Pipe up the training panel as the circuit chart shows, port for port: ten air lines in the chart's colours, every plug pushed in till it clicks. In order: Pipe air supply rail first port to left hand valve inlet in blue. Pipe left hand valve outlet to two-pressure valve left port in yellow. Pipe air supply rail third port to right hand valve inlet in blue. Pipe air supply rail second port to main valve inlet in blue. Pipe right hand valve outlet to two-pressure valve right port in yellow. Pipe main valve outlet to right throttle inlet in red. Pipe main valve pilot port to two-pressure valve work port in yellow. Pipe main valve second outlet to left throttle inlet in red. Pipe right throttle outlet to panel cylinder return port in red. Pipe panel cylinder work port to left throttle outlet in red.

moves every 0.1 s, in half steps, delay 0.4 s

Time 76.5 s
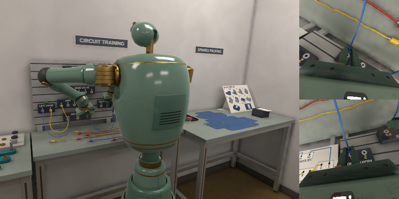C511 R430596618475586544414502449012e504515614 L396612601504579561420540454012e372530510

R499500504501500501500
hold
hold
R495498512 L493498510
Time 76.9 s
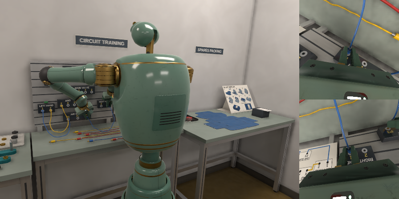C511 R428595620475586544414501449012e504515614 L395612603504579561421540454012e373529512

R491498519501500501500 L488498519
R488500525503500503500 L485498525504498501500
R486500527 L483500528
R486500527 L485500525
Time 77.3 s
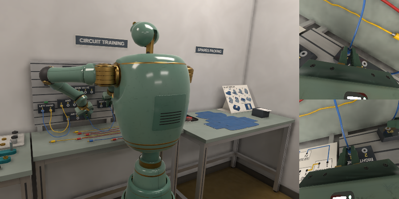C511 R428595620475586544414501449012e504515614 L394612603504579561421540454012e373529513

hold
hold
hold
hold
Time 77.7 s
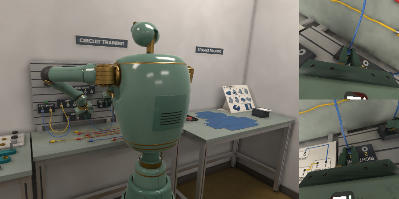C511 R427595622475586544414501449012e504516614 L393612605505579561421540454012e373529515

R496500510e503502503 L495498509
R501500501e504500504 L500498500
R501500499 L501498499
R503500500501500501514 L500498500501500501514
hold
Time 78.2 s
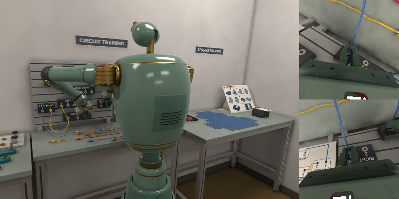C511 R427595622475586544414501449012e504517614 L393612605504579561421540454012e373529515

hold
L501500499
R500496497 L501498496
R505490491500502500500 L504492487500498500500
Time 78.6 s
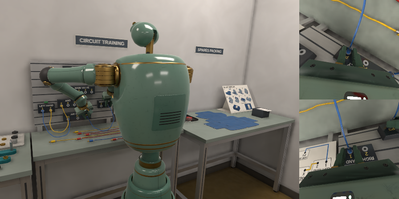C511 R427595622474585545414501449026e504516615 L393612605504578562421540454026e373530513

R515482484500504500500 L503482479500496500500
R531472485500514500500 L497468468496486502500
R541464491500526500500 L493460461493476502500
R545468504500534500500 L487464467490468502500
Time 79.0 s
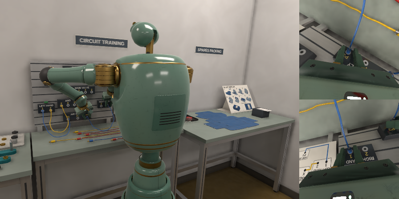C511 R428595621474585545414501449026e504516615 L394612604503578562421540454026e372530512

R544478514499538501500 L484472477490464502500
R543486524499540501500 L481476485489462503500
R543492524500540500500 L481480488489462503500
R546498518500538500500 L488486483489462503500
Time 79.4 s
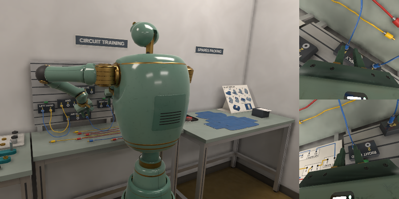C511 R434589619480585548408501460026e506511615 L393605598495580559427538443026e371528507

R550504511500538500500 L493492478489462503500
R558510505500538500500 L502498472489462503500e508484532
R562518498500538500500 L509502467489462503500
R567524489499538501500 L514506461489464503500
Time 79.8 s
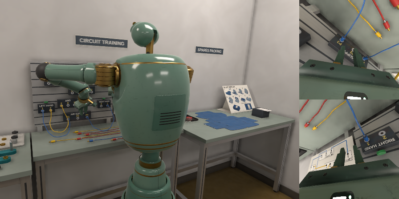C511 R443587624494586551401500487026e508508616 L389601594479584550444532423026e371525508

R571530482499538501500e518522516 L519512455487464502500
R577536476500538500500 L525516449487462502500
R582542470500540500500 L532518445489462503500
R585544464500538500500 L537522439489464503500
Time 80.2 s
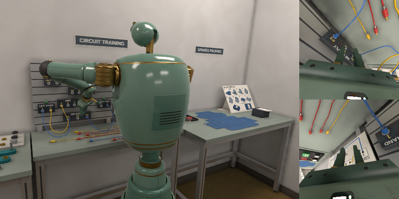C511 R455590625508586551401500515026e510508618 L389601588466587535467524409026e373522513

R586548460499538499500 L541526438489464503500
R590552455497538500500 L544530435490462502500
R592554454499538501500 L546530433489462500500
R594556454500538500500 L547530432487464502500
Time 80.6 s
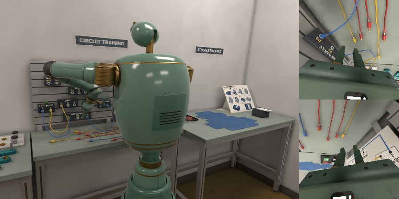C511 R471598619521586547409499542026e515512621 L395604577458589518493516402026e375522519

R593554455500538500500e542560517 L548532430487464502500
R592552457500536500500 L548534430490464502500
R592550460500534500500 L547534432490464502500
R575540469499526501500 L537528442490470502500
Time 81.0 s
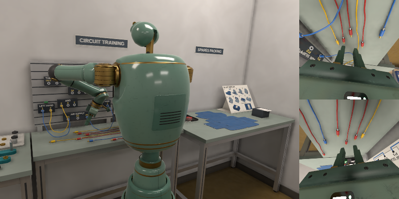C511 R491609610533586538424499566026e521520625 L404611563454589499520509402026e377527526

R559530478497520500500 L529524454492478500500
R535516489 L516516471494488500500
R515506495500504500500 L508508486497494500500
L501502496500498500500
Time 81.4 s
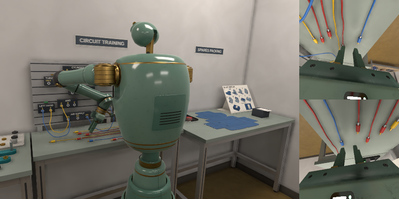C511 R510619601541586529444499583026e530532628 L414618549456587480544502410026e381535531

hold
hold
R500500500
hold
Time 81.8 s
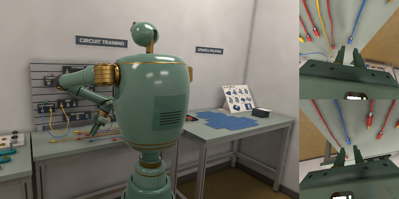C511 R516622599543587525449500586026e536536629 L417621544457586474552500414026e382540532

hold
R501508501 L501510501
R501520501 L501522501
R500532503 L503534500
R501536501 L503538503
R501530501 L501532501
R501522501500500500500 L501522501
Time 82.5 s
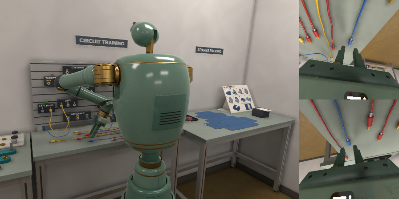C511 R516624600543587525449500586026e536537629 L417623544457587474551500414026e382541532

R500512500 L501510499
hold
hold
R500504500500500500474 L501502499500500500474
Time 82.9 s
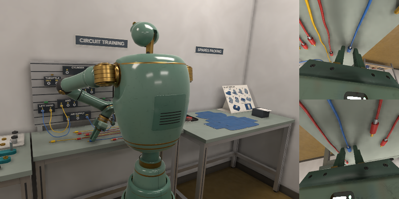C511 R516630600543587525450500586026e535541628 L417630545457586474551500414026e384546532

hold
hold
hold
hold
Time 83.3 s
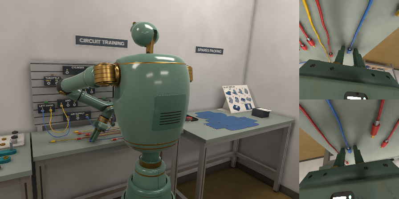C511 R516631599544586525450501586012e535542628 L417630545457587474552500414020e385546533

hold
R497490503 L500488500
R493474502502498504500 L500472503499502499500
R484444499502496504500 L496448510501506499500
R474422495502492504500 L491428516503510500500e486450498
R452414496503484508500 L478422529503516500500e486442495
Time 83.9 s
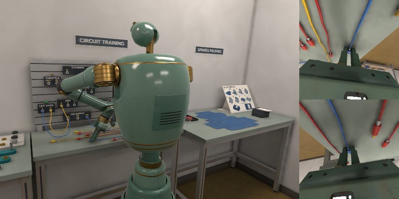C511 R516631599544586525450501586012e535542628 L417630544457586474551500414012e385546533

R432422497503476514500 L468430541501524501500
R418438498505470515500 L459448550503530500500
R414454496505468518500e461466489 L457464555504534498500
R411468496506468520500e463478487 L454478556506536500500
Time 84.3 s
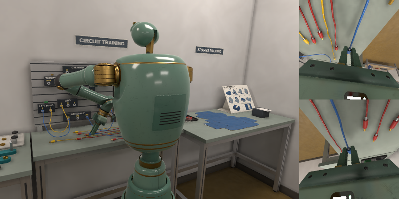C511 R512618600539588528445498584012e534535629 L416618547456587478546501411012e382539532

R411474499506468520500 L457486553506536500500
R411476499505468518500 L460490553506536500500
R408472497505466521500 L459492550506534500500
R408468494505466521500 L462492547506534500500
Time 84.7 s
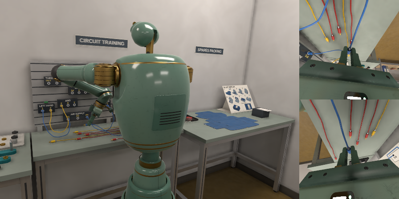C511 R495606599521590538430487570012e526524627 L408608558453588490526503403012e379527530

R406464495505466521500 L465490544506534500500
R405458494506468520500 L468488541504534498500
R402450494506468520500 L472488536504534498500
R402442491505466521500e487486491 L477490531507534498500
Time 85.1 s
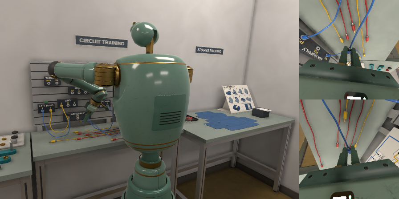C511 R476601599499590544418474551012e519520624 L399607569453588505500506400012e377523526

R401440490504466520500 L483492525507534498500
R399440486504466520500 L485494522504534498500
R399444483506468520500 L488496519504532498500
R400450478505468521500 L492504512506534500500
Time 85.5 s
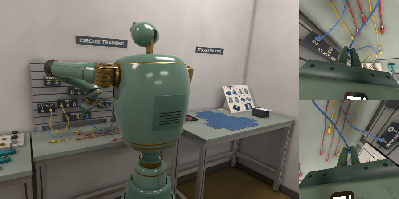C511 R455592597476586544413460530012e514515621 L392604577457588520476509403012e375520520

R399456474505466521500 L496508507507536498500
R400462470505466521500 L499512504506536497500
R401466468505466521500 L500514500504534498500
R400468467505466521500 L500518500506536500500
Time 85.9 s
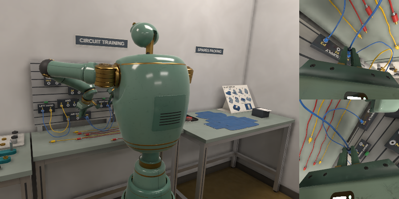C511 R434580594454580539415448507012e511512619 L389603582464587533453513413012e373520513

R400472467505466521500 L501520501507536498500e496524461
R400476476506468520500 L498520509506534497500e497524468
R403480487505472518500 L491520516504530498500e499522483
R421486506503478514500 L486518527503524500500e500518497
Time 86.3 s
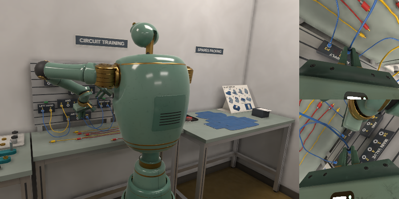C511 R412572588435571528424436485012e505514615 L389606583474586544432516428012e371522506

R443494521500486508500 L481514532503516500500
R470498518500494506500 L488506525
R489502509500498503500 L495502512
hold
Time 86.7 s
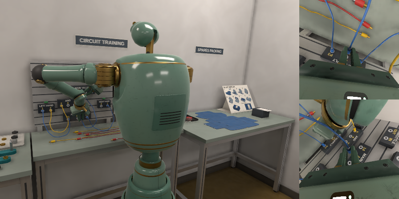C511 R392567584422561515438428468012e498519610 L387611585487585551418519447012e370527500

R501500501
hold
hold
hold
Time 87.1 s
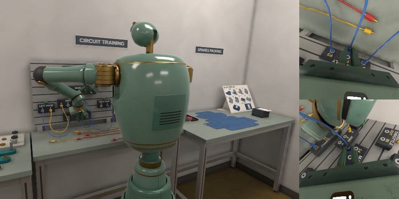C511 R385567587419558512442426465012e496523608 L385612590489584553415520451012e371528502

hold
R500502511 L493498505
R499502521 L486498512
R497502527 L482500519
R494502527 L484500520
R491500522 L487498518
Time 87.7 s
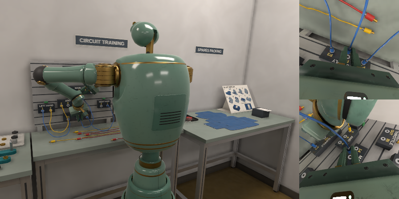C511 R386567587419558512442426465012e496523608 L385612590489584553415520451012e371528502

R492498514 L491498513
R496498507 L495498509
hold
R499500504
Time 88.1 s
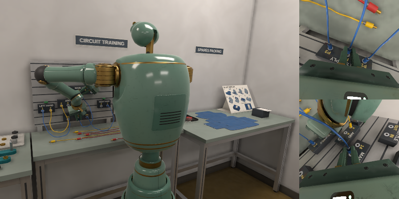C511 R384568593419558512442426465012e497523608 L381612593489584553415520451012e371528505

hold
hold
R495500512 L493500510
R489500520 L488500519
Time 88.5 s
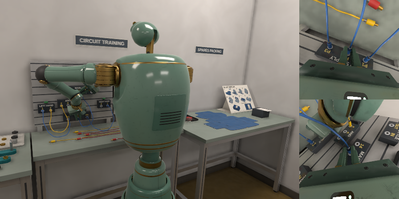C511 R384568594419558511442426465012e496524608 L381612594490584553415520451012e371528506

R487500526501502501500 L487500523503500503500
R484500529501504501500 L483500528
R486500527
R489500520 L488500519
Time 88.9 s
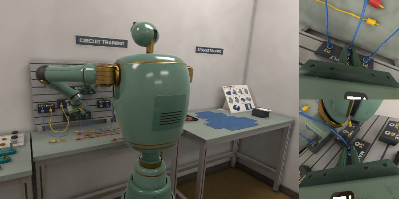C511 R383568594419558511442426465012e496524608 L380612595490585552415520451012e371528507

hold
hold
hold
R496500510 L495500509
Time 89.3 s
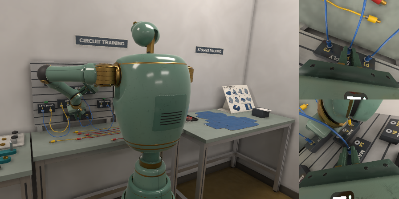C511 R382568596420558511442426466012e495524607 L379612596490585552415520451012e372528509

R501500501 L500500500
R503500500 L501498499
R503500500501502501514 L501498499501498501514
hold
hold
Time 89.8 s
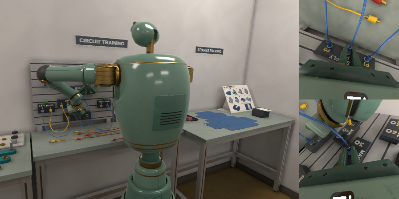C511 R382568596419558512442426465012e496524607 L379612596489584553415520451012e372528509

L500500500
R503498497 L500498497
R511492494 L504492490
R524486492500502497500 L508482477500498500500
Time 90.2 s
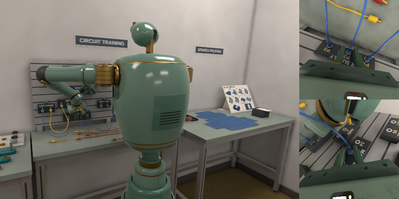C511 R383568596419557513442426465026e496524608 L380612597488584553415519451026e371528508

R544478491498510493500 L514472453500490500500
R559470495497520489500 L514466432497478500500
R560470503495526485500 L511470426497470500500
R556476513495530482500 L507478428494466500500
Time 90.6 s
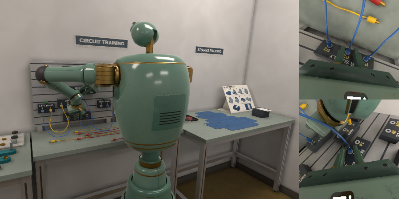C511 R384567595419557513442426465026e496524608 L380611595488584553415520451026e371528506

R552482521494534480500 L504484433494464500500
R549486524494534480500 L502482439493464502500
R553494522494534480500 L499474445493462502500
R559500522495534479500 L498466452493462502500
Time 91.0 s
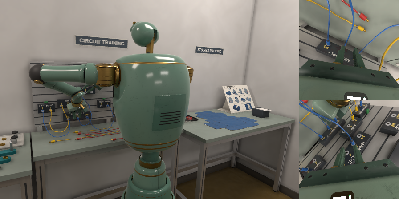C511 R395561595427565523432431476026e500515611 L382605581480584550424519437026e370526496

R567506521495534479500 L496456458494462500500
R573512518494534480500 L494446462494462500500e501474496
R580520517494534480500 L493436466493462502500e500468500
R583526514492534479500 L492432471493464502500e502466504
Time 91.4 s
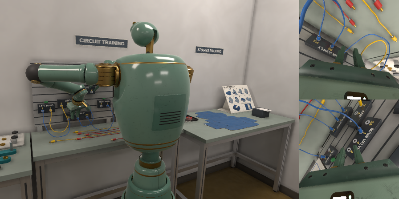C511 R407560600446576537418442500026e502504610 L382600568466586537446515417026e370524488

R583536511493534478500 L489440471493464502500
R578546507495534479500 L487456469493462502500
R574558500495534479500e497520506 L484478464493462502500
R568566495492534479500 L483500460493464502500
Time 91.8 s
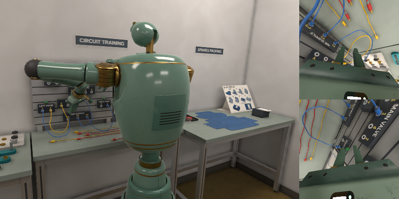C511 R423563604467584543414455522026e505500611 L381587561458587524470512405026e370519487

R560576488492534479500 L481522455493466502500
R556582484495534479500 L483536454494466500500
R552586480495534479500 L483548451496466502500
R549590477494534480500 L482560448496468502500
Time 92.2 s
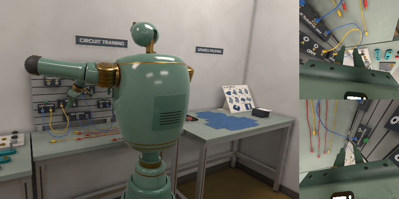C511 R439575605490589545416469544026e505503612 L378582553453588509496508400026e370516487

R546594474495532482500 L481570447494468500500
R544596473495532482500 L482576445494468500500
R540598472494532480500 L481582444496468502500
R536594473495530482500 L482584448496470502500
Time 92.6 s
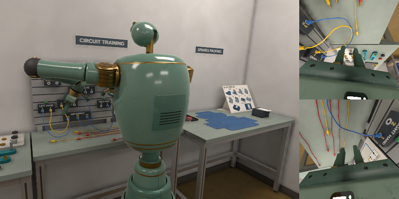C511 R448590601512590541424481563026e501510611 L374590544452588496517505402026e370518486

R530580473495526485500 L485574454496474502500
R522560479495520490500 L490556466497482500500
R514534488498510496500 L494532480500490500500
R505514494499504499500 L500512492500496500500
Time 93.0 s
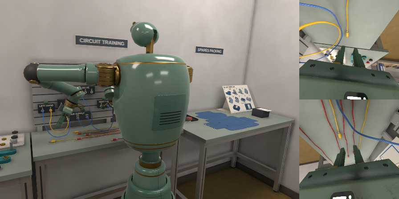C511 R457611595534589532439494579026e496525608 L370607533455587482540501408026e370525484

L500502497
R500500500500500500500
hold
hold
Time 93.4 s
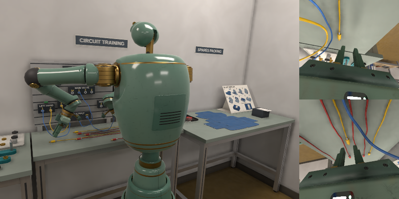C511 R461622592543587526449500586026e494536604 L368618527457587475550500414026e370530485

R501510501500500500492
R501522501
R503534500500498500500e503532494
R503538500
R503532500
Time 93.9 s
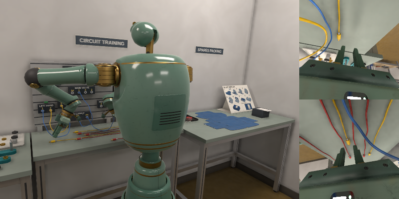C511 R461622592543586525449500586026e494537604 L368618527457587475550500414026e370530485

R501522501
R500512500
R500508500501500501482
hold
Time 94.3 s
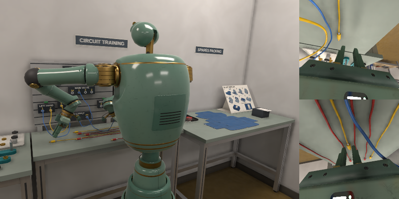C511 R462629592543586525449500586018e494542602 L368618527457587475550500414026e370530485

hold
hold
hold
hold
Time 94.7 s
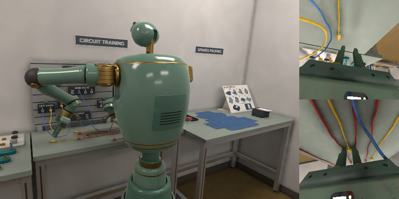C511 R462631592544586525449500586012e494544601 L368618527457587475550500414026e370530485

R509500508 L510490501
R520492513 L521480501
R541480527 L543464501
R556468533 L562454503500498500500
R571468541499500499500 L581452507
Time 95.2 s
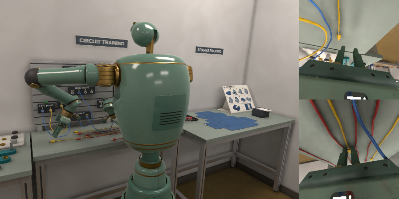C511 R462631592544586526449500586012e494544601 L368618527457587475550500414026e370530485

R578474545 L592458512
R582482546 L598472520
R584486548 L601490526
R585490549 L600510533
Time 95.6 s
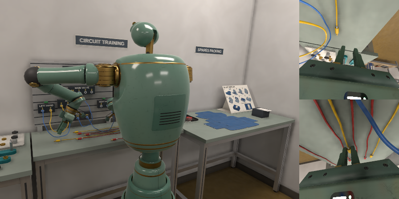C511 R469627597542587526449499586012e500539609 L376611527457587475551500414026e370528486

R584490548e578482539 L596524540
R584490548 L587534553e540530624
R583488549 L573536565e550528614
R583488549 L555538579e553518601
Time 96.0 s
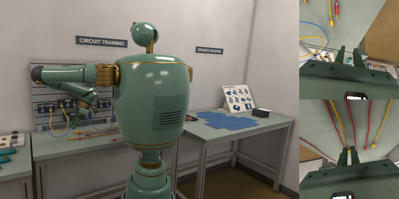C511 R486623606543587526449500586012e513533621 L396605531457587475551500414026e370528501

R580490544 L540538589
R564492534 L524534595
R545494525 L509530593
R525496515 L500524579
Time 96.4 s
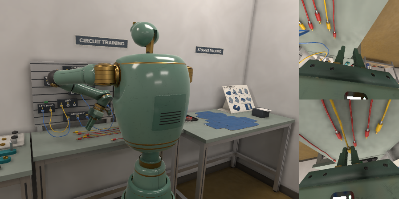C511 R505621618543587526449500586012e535527630 L415612544457586474551500414026e381536532

L498518558503500500500
R503498500 L497510533
R500498500
L500500503
